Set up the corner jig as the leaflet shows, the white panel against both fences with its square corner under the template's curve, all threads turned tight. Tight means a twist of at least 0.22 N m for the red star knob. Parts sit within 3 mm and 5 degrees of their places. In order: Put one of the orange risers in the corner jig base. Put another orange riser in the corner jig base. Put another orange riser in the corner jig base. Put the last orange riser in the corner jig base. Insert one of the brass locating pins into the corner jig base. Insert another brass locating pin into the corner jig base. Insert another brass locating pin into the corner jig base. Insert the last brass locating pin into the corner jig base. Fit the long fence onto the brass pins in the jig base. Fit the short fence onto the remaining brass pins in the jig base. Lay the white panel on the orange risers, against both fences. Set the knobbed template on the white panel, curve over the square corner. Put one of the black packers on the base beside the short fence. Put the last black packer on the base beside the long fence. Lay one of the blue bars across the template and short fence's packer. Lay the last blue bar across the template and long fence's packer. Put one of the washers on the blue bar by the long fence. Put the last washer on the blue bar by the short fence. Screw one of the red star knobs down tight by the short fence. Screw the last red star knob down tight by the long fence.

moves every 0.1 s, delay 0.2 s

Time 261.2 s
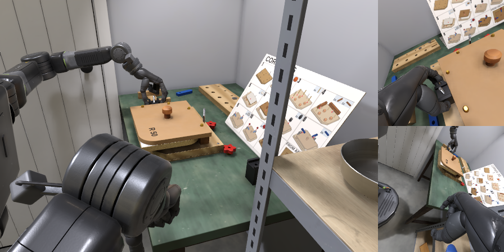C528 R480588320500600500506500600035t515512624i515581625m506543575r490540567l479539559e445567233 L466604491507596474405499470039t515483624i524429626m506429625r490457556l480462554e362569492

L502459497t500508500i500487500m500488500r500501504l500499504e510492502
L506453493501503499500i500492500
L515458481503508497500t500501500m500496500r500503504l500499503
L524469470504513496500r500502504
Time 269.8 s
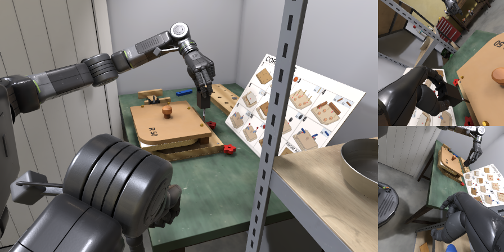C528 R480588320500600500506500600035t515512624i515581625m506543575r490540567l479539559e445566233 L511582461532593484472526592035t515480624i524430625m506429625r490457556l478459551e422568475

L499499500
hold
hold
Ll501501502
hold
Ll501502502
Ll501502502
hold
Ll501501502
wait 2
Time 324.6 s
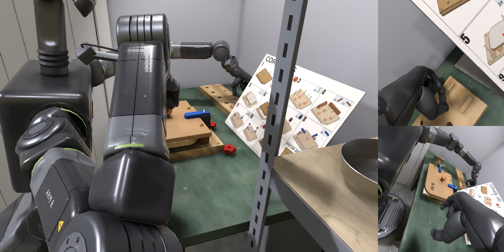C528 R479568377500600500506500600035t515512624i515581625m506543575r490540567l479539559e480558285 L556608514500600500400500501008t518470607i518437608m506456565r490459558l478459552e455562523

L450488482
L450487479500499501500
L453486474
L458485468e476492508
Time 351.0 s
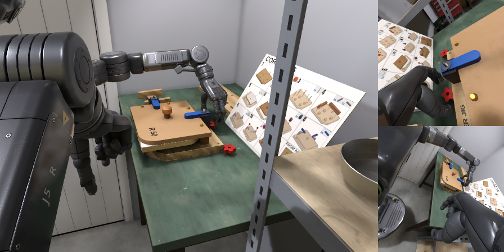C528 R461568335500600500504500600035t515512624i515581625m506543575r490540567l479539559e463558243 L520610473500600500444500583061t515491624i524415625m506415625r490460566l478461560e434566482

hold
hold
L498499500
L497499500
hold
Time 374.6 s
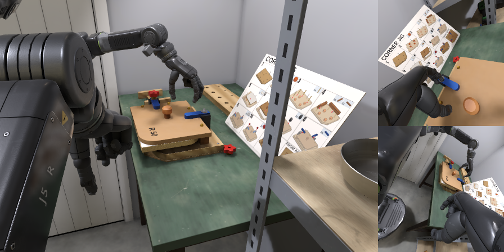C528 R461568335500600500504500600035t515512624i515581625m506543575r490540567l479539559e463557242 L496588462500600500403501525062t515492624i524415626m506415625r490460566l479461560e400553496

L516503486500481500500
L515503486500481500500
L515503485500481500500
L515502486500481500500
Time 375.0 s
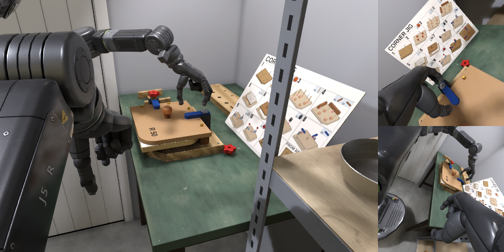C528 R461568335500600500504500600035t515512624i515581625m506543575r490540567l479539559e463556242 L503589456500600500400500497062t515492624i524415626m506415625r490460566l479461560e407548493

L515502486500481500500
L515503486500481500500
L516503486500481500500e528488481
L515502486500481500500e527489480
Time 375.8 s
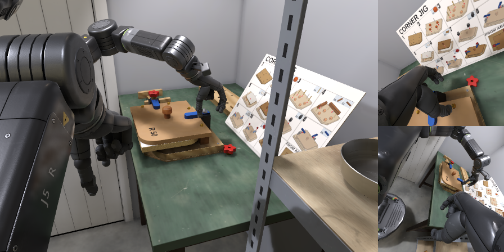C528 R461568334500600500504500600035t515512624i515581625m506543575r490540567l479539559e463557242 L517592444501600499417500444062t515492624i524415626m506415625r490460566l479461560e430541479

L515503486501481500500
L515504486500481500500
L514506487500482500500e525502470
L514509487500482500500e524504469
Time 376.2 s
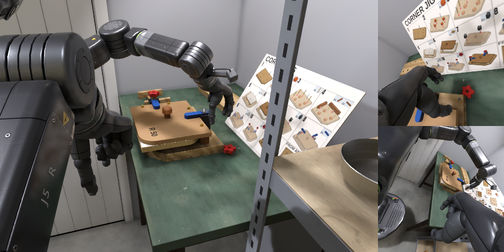C528 R461568334500600500504500600035t515512624i515581625m506543575r490540567l479539559e463557242 L524594437500600500437500423062t515492624i524415626m506415625r490460566l479461560e442540467

L513514488500482500500e523509469
L511523490500486500500e520513474
L507529494500491500500
L502528498500495500500
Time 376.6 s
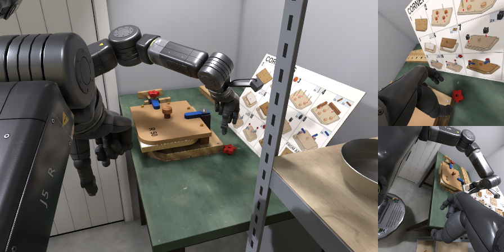C528 R461568334500600500504500600035t515512624i515581625m506543575r490540567l479539559e463557242 L530599431500600499459499409062t515492624i524415626m506415625r490460566l479461560e453543454

L499519500
L498510500
hold
hold
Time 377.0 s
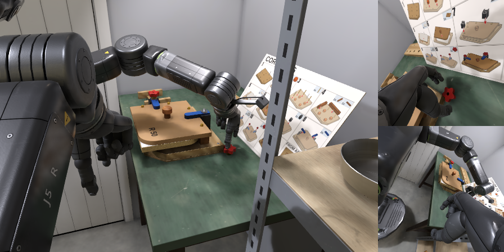C528 R461568335500600500504500600035t515512624i515581625m506543575r490540567l479539559e463557243 L531610430500600499465499406062t515492624i524415626m506415625r490460566l479461560e457549450

hold
hold
L499499501
L498499502
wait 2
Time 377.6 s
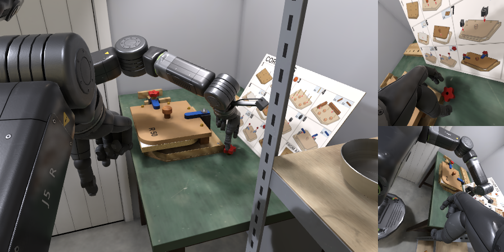C528 R461568334500600500504500600035t515512624i515581625m506543575r490540567l479539559e463557243 L531610430500600499465499406062t515492624i524415626m506415625r490460566l479461560e457549450

hold
L498506500t500495500i500504500m500505500
L498514500501501500500
L499517501t500495500i500504500m500505500
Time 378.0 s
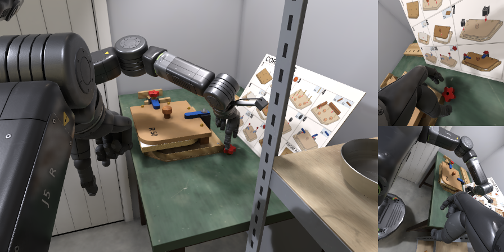C528 R461568334500600500504500600035t515512624i515581625m506543575r490540567l479539559e463557243 L531610431500600499465499406062t515492624i524415626m506415625r490460566l479461560e457549450

L499514500t500496500i500505500m500505500
L499508501t500496500i500505500m500505500
Lt499496500i500505500m500505500
Lt499496500i500506500m500505500
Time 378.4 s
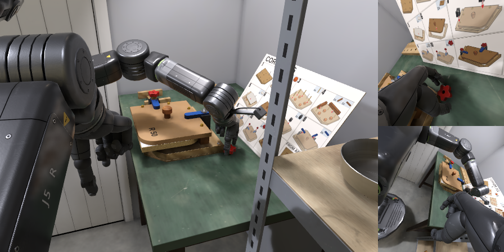C528 R461568334500600500504500600035t515512624i515581625m506543575r490540567l479539559e463557243 L531617430500600500464500407051t516486625i524420626m506421625r490460566l479461560e457553450

Lt500496500i500506500m500505500
Lt500496500i500506500m500505500
Lt500495500i500506500m500505500
Lt500495500i500504500m500505500
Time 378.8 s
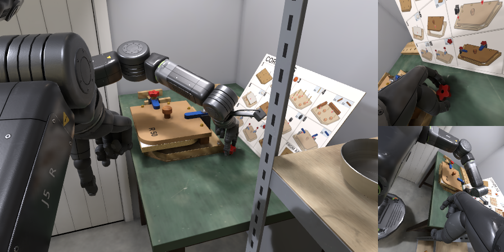C528 R461568334500600500504500600035t515512624i515581625m506543575r490540567l479539559e463557243 L531618431500600500464500407039t515482625i524428626m506427625r490460566l479461560e457553450

L498499500t500495500i500500499m500505500
Lt500498500m500505500
Lt500497499i499505499m500501499
Lt500491498i499509499m500503498r500500498l500500498
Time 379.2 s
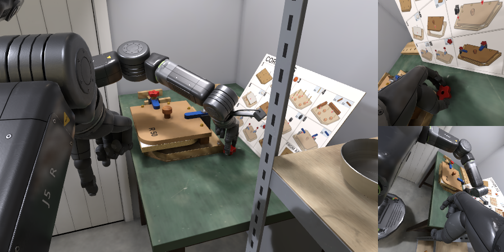C528 R461568334500600500504500600035t515512624i515581625m506543575r490540567l479539559e463557243 L531618431500600500464500407030t515477625i524431626m506433625r490460566l479461560e457553451

Lt501487497i499510499m500505498r500500497l501500497
Lt501488497
Lt501487497m500505498r500500497l501499497
Li498509497r500500497
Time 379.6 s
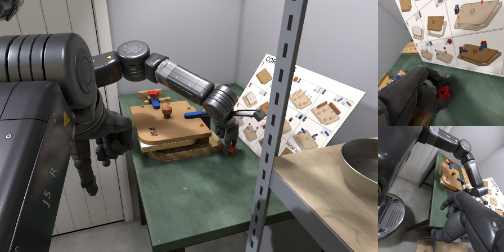C528 R461568334500600500504500600035t515512624i515581625m506543575r490540567l479539559e463557243 L531618430500600500464500407027t515476624i524433626m506434625r490460564l479461558e457553451

L499497501m500506498l500500498
L499489501r500500497l500500498
L498479501
L494469507i499509498m500505498r499499497l500499498e493482505
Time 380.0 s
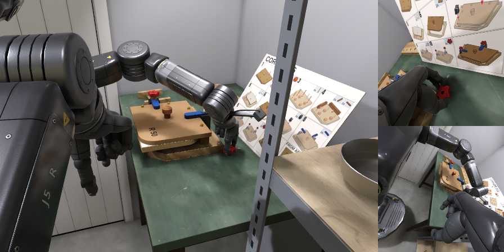C528 R461568334500600500504500600035t515512624i515581625m506543575r490540567l479539559e463557243 L531618430500600500464500407027t515475624i524433626m506434625r491460560l479460555e457553451

L489464514500502499500e488478513
L483463523500503499500e480477523
L479466530499504500500t501488497i498508498r500499499l500499498
L477465534499505500500
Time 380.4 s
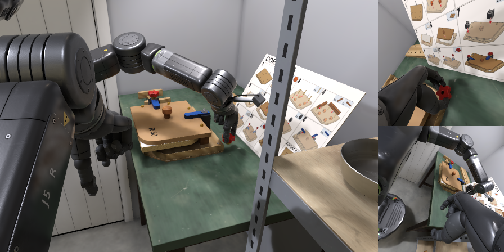C528 R461568334500600500504500600035t515512624i515581625m506543575r490540567l479539559e463557243 L529606433500600501463501407027t515476624i524433625m506434625r490459557l479459553e454546454

L476467534500505501500
L476467534500504501500r500498499
L477470532500504500500t502487497e469488524
L481483526500504500500e474494520
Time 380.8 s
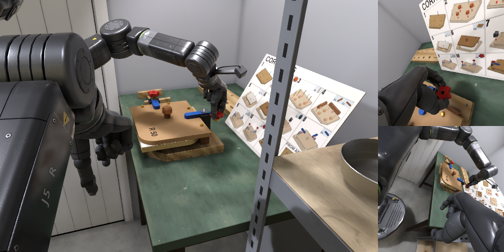C528 R461568335500600500504500600035t515512624i515581625m506543575r490540567l479539559e463557243 L520592447500600500457500410027t515476624i524433626m506435625r490458556l478458551e442539467

L485498520e483502515
L492510511500501501500m500504499e492506509
L498513504e497504504
L499509500i499508498
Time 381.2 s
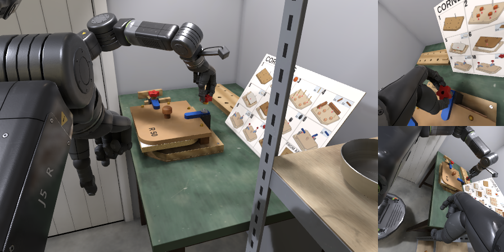C528 R461568334500600500504500600035t515512624i515581625m506543575r490540567l479539559e463557242 L512585458500600500453500412027t515476624i524433626m506435625r490457556l478458551e431537476

L499502500t501488497
hold
hold
hold
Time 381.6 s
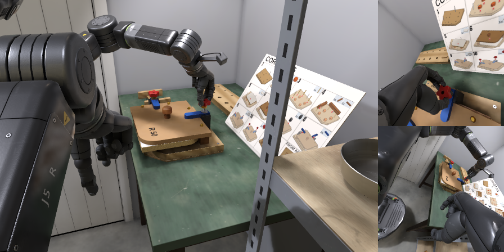C528 R461568334500600500504500600035t515512624i515581625m506543575r490540567l479539559e463557242 L512589459500600500452500412027t515476624i524433626m506435625r490457556l478458551e431538477

hold
hold
L499499499
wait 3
L499498501500500499500
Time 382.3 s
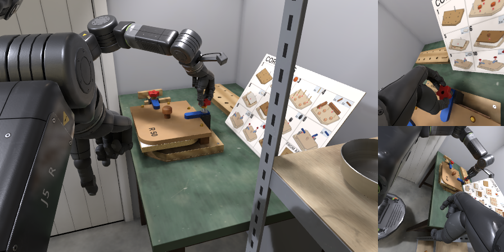C528 R461568334500600500504500600035t515512624i515581625m506543575r490540567l479539559e463557242 L512589459500600500452500412027t515476624i524433626m506435625r490457556l478458551e431538477

L499498503501500499500
L499500503
L499502501
L499504500
L499504500
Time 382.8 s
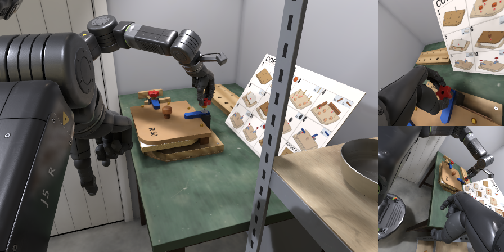C528 R461568335500600500504500600035t515512624i515581625m506543575r490540567l479539559e463557242 L512589460500600501452501412027t515476624i524433626m506435625r490457556l478458551e431538477

L498504501
L498504500
L499503500
hold
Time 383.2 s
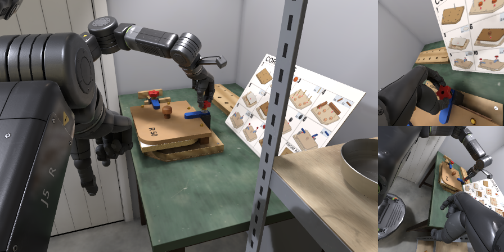C528 R461568334500600500504500600035t515512624i515581625m506543575r490540567l479539559e463557242 L512591460500600501452501412027t515476624i524433626m506435625r490457556l478458551e431539478

L499499500t500487497m500505498
Lt500486497i499509498
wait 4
L499499501t500490498i498506499m500504499
L499499502t500496500i499502500m500501500
L500499504t500501500i500499500m500499500
L501499505t500501500m500498500
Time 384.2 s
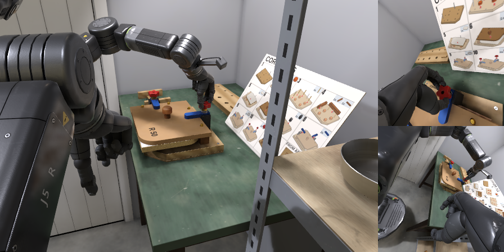C528 R461568334500600500504500600035t515512624i515581625m506543575r490540567l479539559e463557242 L512591460500600501452501412026t515476624i525433626m506435625r490457556l478458551e431539478

L502500506t500501500i500497500m500497500
L501500507i500497500m500497500
L497500511t500501499i500493500m500493500r500501501l500501501
L494500515t500506499i500488500m500488500r500501502
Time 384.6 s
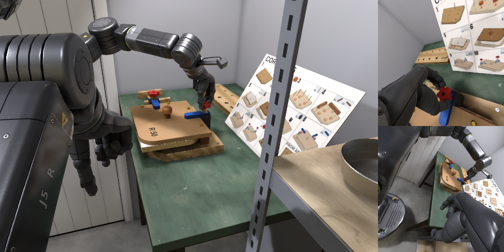C528 R461568334500600500504500600035t515512624i515581625m506543575r490540567l479539559e463557242 L513591461500600501452501412034t515482625i524432626m506433625r490457556l478458551e431540478

L495500518t499504499i500490500r500502506l501502505
L498500518t499501499r500501504l501501504
L504499516t499497500i499499500r500501507
L510499513t499494500r500501505l501501503
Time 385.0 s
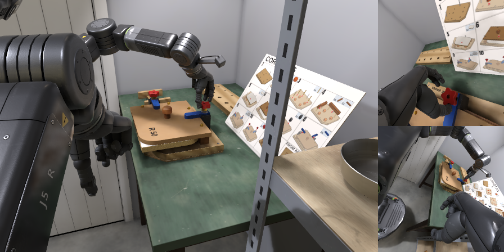C528 R461568334500600500504500600035t515512624i515581625m506543575r490540567l479539559e463557242 L512592466500600501452501412056t516493624i524421626m506422625r490458558l478460553e429541480

L514499507t502493500r500501503
L516499501t505491500r500500502l500501502
L516499494t510491501l500500502
L514499488500500499500t514492502
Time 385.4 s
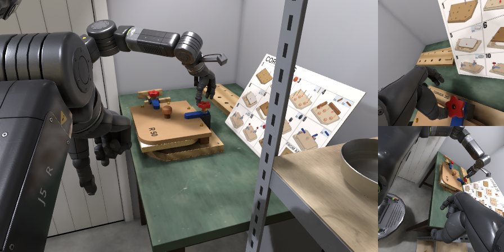C528 R461568335500600500504500600035t515512624i515581625m506543575r490540567l479539559e463557242 L514592471500600501452500412059t507494623i524420626m506420625r490460565l479461557e429542480

L509500482t516498502e511496490
L503501479t516506502
L494502480t512515502
L487501485t505518502
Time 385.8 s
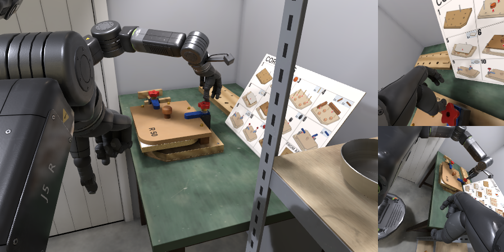C528 R461568335500600500504500600035t515512624i515581625m506543575r490540567l479539559e463557243 L519591469500600501452501412038t512473622i523420626m506420625r490459566l479461559e433541477

L483499494t500516501
L483499501t498511500
L485500507t497507500
L489500511t493500500
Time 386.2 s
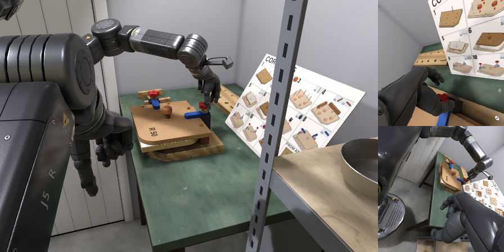C528 R461568334500600500504500600035t515512624i515581625m506543575r490540567l479539559e463557242 L516592462501600501452501412054t526489625i523420626m506420625r490459566l479461559e433541477

L495499514t492494500
L500499514t494492500
L505499515t495490500
L509499513t498488499
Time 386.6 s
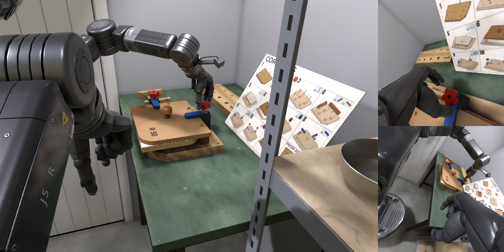C528 R461568335500600500504500600035t515512624i515581625m506543575r490540567l479539559e463557242 L512592466500600501452501412061t519496625i523420626m506420625r490459566l479461559e428541480

L514499507t501487499e508499494
L517499500t505488500e512496490
L516499493t508492500e512498490
L513500487t510497501
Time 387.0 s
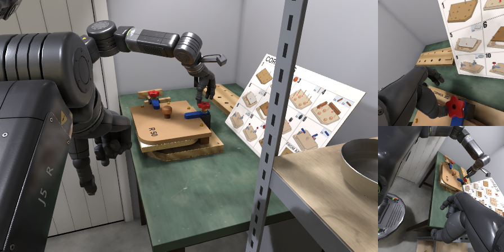C528 R461568335500600500504500600035t515512624i515581625m506543575r490540567l479539559e463557242 L514592471500600501452501412053t508488623i523420626m506420625r490459566l479461559e429542480

L507501483t510503501
L501500481t509509502
L493500482t505514502
L487500486t501516502
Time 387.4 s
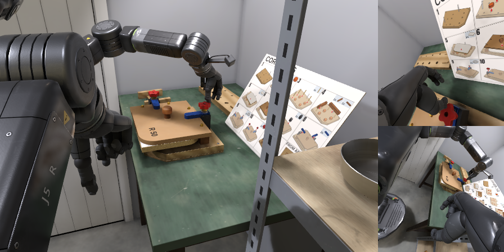C528 R461568335500600500504500600035t515512624i515581625m506543575r490540567l479539559e463557243 L520592468500600501452501412037t515472622i523420626m506420625r490459566l479461559e434541476

L484500494t496516501
L483500500t494512500
L485500506t493507500
L488500511t492503500
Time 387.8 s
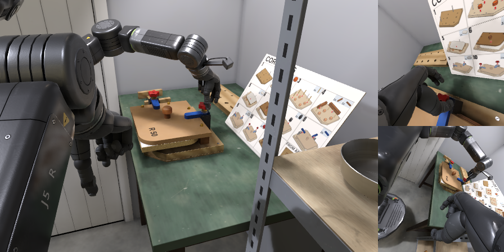C528 R461568334500600500504500600035t515512624i515581625m506543575r490540567l479539559e463557242 L516592462501600501452501412051t523486625i523420626m506420625r490459566l479461559e433541477

L493500515t493499500
L499499516t494496500e494500504
L505499514t496493500e500500500
L510499511t498491500e504499497
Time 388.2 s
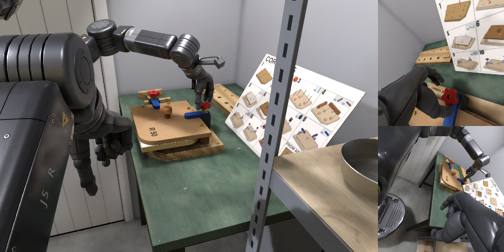C528 R461568334500600500504500600035t515512624i515581625m506543575r490540567l479539559e463557242 L512592466501600501452501412061t516496624i523420626m506420625r490459566l479461559e428542480

L513499506t501490500
L515499500t505489500
L515500493t509490500
L513500487t512494501
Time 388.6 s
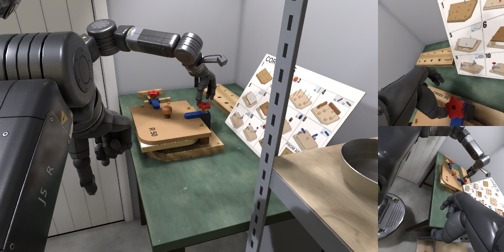C528 R461568335500600500504500600035t515512624i515581625m506543575r490540567l479539559e463556242 L515592471500600501452501412057t506492624i523420626m506420625r490459566l479461559e429541480

L508500482t513500501
L502500479t512507502
L494501480t508513502
L487501485t503516502
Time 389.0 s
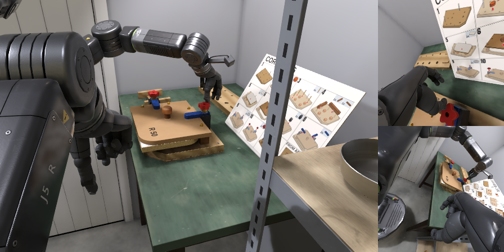C528 R461568335500600500504500600035t515512624i515581625m506543575r490540567l479539559e463556242 L520592469500600501452501412038t513473622i523420626m506420625r490459566l479461559e434542477

L483500493t498515501
L483500500t496511500
L485500506t495508500
L488500511t493504500
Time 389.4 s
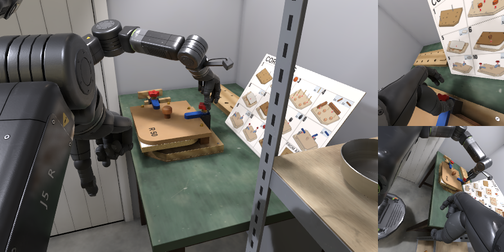C528 R461568334500600500504500600035t515512624i515581625m506543575r490540567l479539559e462557242 L516593462501600501452501412051t524486625i523420626m506420625r490459566l479461559e433541477

L493499514t492500500
L499499516t492496500e493499504
L505499515t493493500
L510499511t496490500
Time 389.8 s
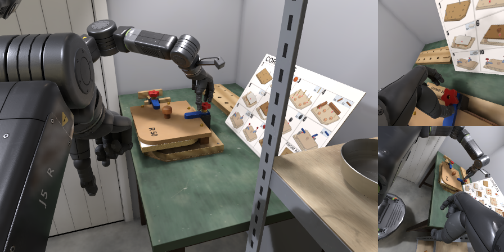C528 R461568334500600500504500600035t515512624i515581625m506543575r490540567l479539559e462557242 L512593466501600501452501412061t519496624i523420626m506420625r490459566l479461559e428542480

L513499506t500489500
L515499500t504488500
L515499493t508490501
L513500487t511494501
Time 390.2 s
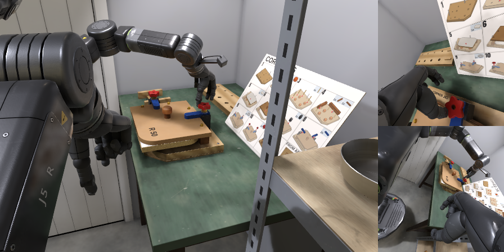C528 R461568335500600500504500600035t515512624i515581625m506543575r490540567l479539559e463557242 L515593471500600501452501412057t506492624i523420626m506420625r490459566l479461559e429542480

L508500482t512500501
L502501479t513507502
L495501480t511514502
L488502484t505518502
